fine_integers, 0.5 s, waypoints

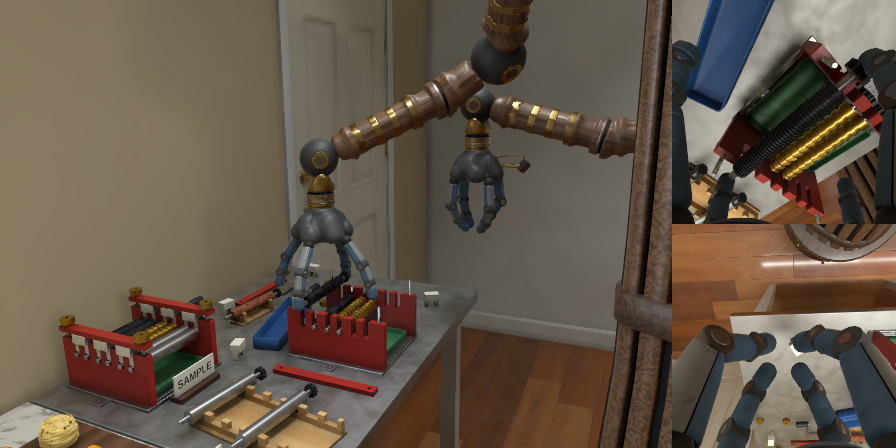R 464 -75 981, 0 -1 -100, 32 95 -1, 31, tips 0 -25 178, 26 0 179, 0 26 178, -26 0 179. L 540 316 888, 0 0 -100, 47 -88 0, 195, tips 0 107 179, 115 0 177, 0 -107 180, -116 0 177. Base. Camera -462 944 1309, 81 -54 -23, -56 -83 -3
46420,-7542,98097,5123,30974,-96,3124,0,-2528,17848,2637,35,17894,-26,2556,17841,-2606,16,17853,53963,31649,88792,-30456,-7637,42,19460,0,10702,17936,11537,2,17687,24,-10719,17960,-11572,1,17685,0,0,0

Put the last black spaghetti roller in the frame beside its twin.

46414,-7566,98091,5123,30972,-107,3123,0,-2560,17839,2673,1,17906,-33,2538,17836,-2603,-27,17865,54001,31636,88637,-30486,-7619,-29,17988,0,8333,18386,11548,2,17658,46,-7085,18551,-11571,1,17682,1,1,0
